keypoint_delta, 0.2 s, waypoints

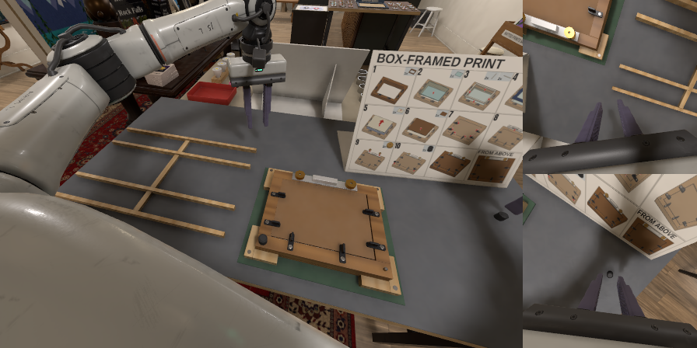R 570 362 216, 0 100 0, 96 0 29, 35. L -11 329 473, 0 100 0, -97 0 -22, 36. Base. Camera 421, 0 77 64, 100 0 0

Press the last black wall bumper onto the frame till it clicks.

R501513499 L500500500 B500500500
